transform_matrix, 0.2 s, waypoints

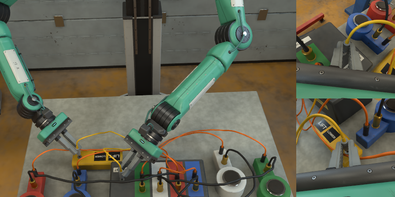R 618 -250 79, 50 69 -53, 82 -58 1, 12. L 737 -88 123, 55 -64 -53, -76 -65 -1, 12. Base. Camera 1355 -41 1108, -68 3 -73, 5 100 0
right matrix: 0.300 0.816 0.495 0.618 0.435 -0.579 0.690 -0.250 0.849 0.009 -0.529 0.079; gripper: 0.012
left matrix: 0.338 -0.762 0.553 0.737 -0.414 -0.648 -0.640 -0.088 0.845 -0.013 -0.534 0.123; gripper: 0.012
base: 0.000 0.000 0.000

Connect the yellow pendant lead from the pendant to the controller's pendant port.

right matrix: 0.329 0.784 0.527 0.617 0.427 -0.621 0.657 -0.249 0.842 0.009 -0.539 0.060; gripper: 0.000
left matrix: 0.368 -0.733 0.572 0.738 -0.410 -0.680 -0.608 -0.090 0.835 -0.011 -0.551 0.105; gripper: 0.000
